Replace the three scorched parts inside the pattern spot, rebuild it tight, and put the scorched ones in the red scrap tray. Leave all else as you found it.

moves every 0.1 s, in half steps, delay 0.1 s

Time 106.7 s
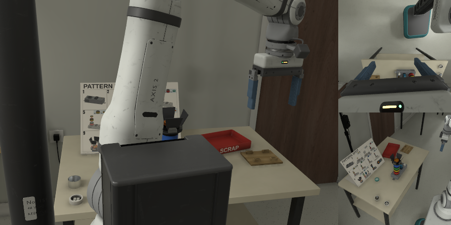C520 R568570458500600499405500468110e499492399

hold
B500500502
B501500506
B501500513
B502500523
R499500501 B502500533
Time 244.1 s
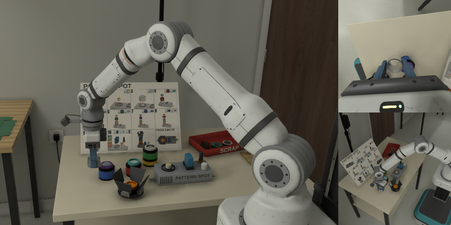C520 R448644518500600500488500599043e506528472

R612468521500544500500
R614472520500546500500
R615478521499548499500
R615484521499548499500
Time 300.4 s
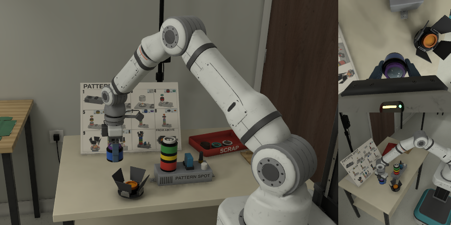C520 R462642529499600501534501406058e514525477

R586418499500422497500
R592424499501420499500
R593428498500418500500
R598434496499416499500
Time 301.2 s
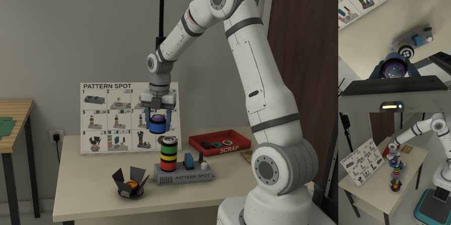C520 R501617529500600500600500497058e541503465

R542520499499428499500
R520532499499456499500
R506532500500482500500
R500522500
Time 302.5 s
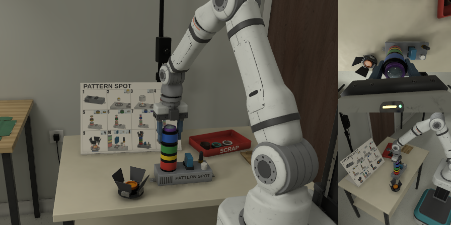C520 R506628529500600500595500531058e541506470

R500500500500546500500
R500500500500592500500
R500500500501616501500
R500500500501618501500
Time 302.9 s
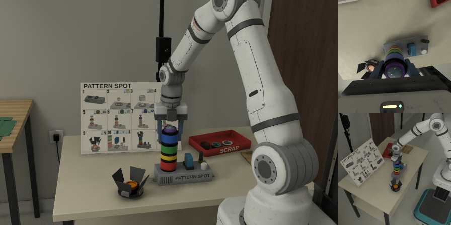C520 R506628529501600500600499491058e541506470

R500500500501618501500
R500500500501618501500
R500500500501618501500
R500500500501620501500
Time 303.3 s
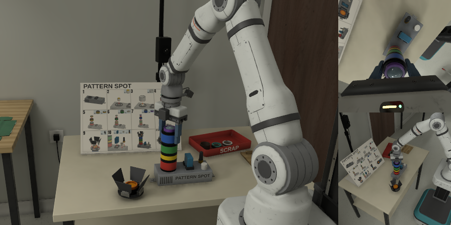C520 R507628529500600500560500420058e541506470

R500500500501620501500
R500500500501618501500
R500500500501618501500
R500500500501618501500
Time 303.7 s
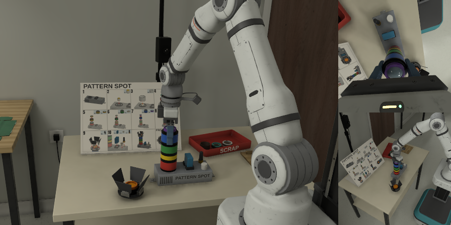C520 R507628529500600500480500402058e541506470

R500500500500618500500
R500500500500618500500
R500500500501618501500
R500500500501618501500
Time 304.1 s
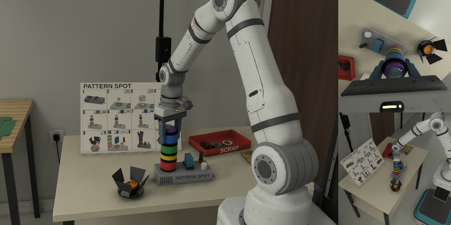C520 R507628529500600500414500449058e541506470

R499500501500618500500
R499500501500620500500
R500500500500620500500
R500500500501618501500
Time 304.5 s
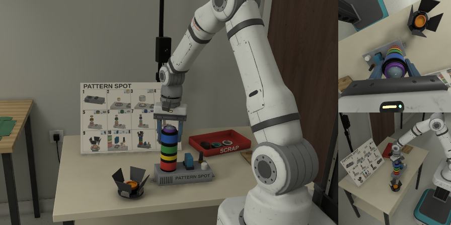C520 R506628529500600500405500530058e541506470

R500500500501618501500
R500500500500618500500
R500500500500618500500
R500500500500618500500
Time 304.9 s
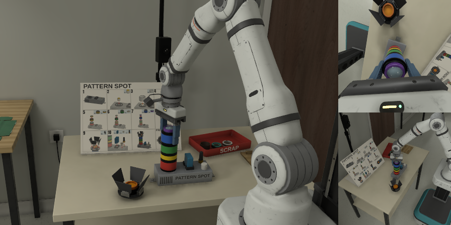C520 R506628529500600500458500591058e541506470

R500500500500618500500
R500500500500618500500
R500500500500618500500
R500500500500612500500
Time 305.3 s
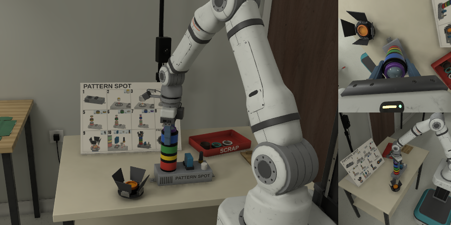C520 R506628529500600500539500592058e541506470

R500500500501574501500
hold
hold
R500500500500500500500
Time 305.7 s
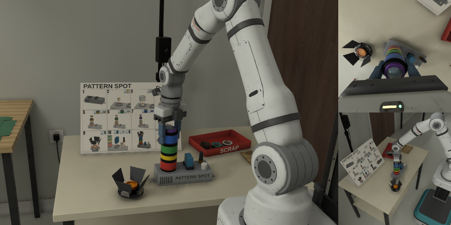C520 R506628529500600500574500567058e541506470

hold
hold
R500500500500500500510
R500500500500500500508
hold
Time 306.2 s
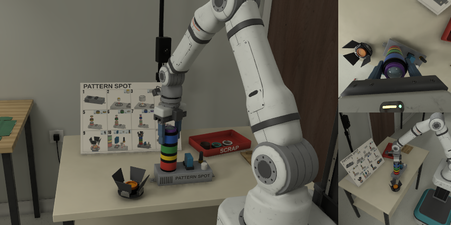C520 R506628529500600500574500567068e541506470

hold
R500500500500492500500
R500500500500454500500
R500500500500410500500
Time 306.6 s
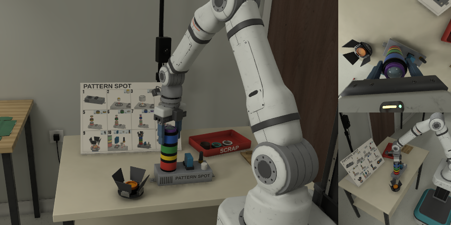C520 R506628529500600500565500576066e541506470

R500498500500386500500
R500498500500382500500
R500500500500382500500
R500500500500382500500
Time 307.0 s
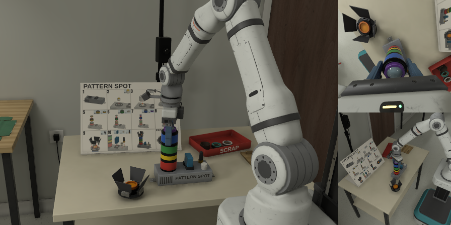C520 R506628529500600500489500599066e541506470

R500500500500382500500
R500500500500382500500
R500500500500382500500
R500500500500382500500
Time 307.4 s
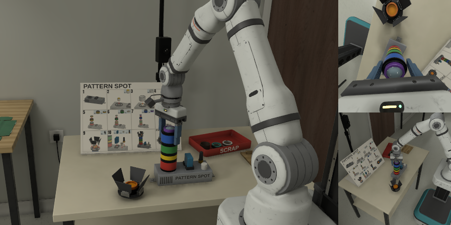C520 R506628529500600500419500559066e541506470

R500500500500382500500
R500500500500382500500
R500500500501382499500
R500500500501382499500
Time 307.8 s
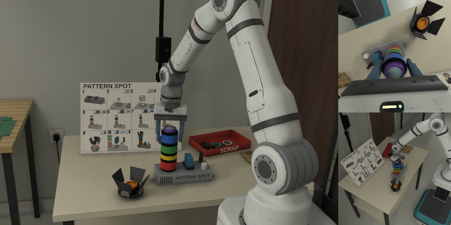C520 R506628529500600500402500480066e541506470

R500498500500382500500
R500498500500382500500
R500500500500382500500
R500500500501380499500
